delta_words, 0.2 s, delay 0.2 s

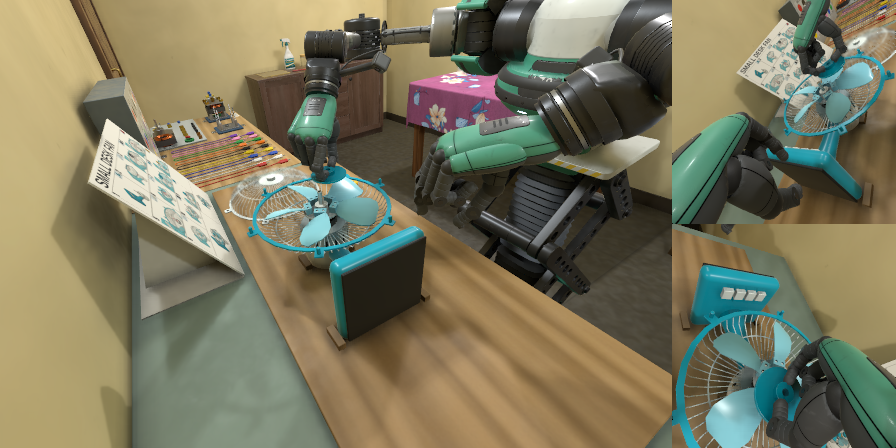R -38 248 519, 1 100 1, -31 2 -95, 9, tips 18 30 106, 18 63 108, 6 45 63, -10 43 56, -22 41 51. L 111 212 317, -24 97 9, 91 25 -33, 17, tips 15 -24 124, 15 -70 125, 6 -44 74, -10 -40 66, -22 -39 60. Base. Camera 1246, -5 57 82, 100 9 0

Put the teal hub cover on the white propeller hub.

R left 16 down 4 near 36 cw 3 tipleft 1 close 9t500505497i501492496m500500500r500500500l501499500 L right 0 tipaway 0 close 1t500500500i500500500m500500500r500500500l500500500 B500500500
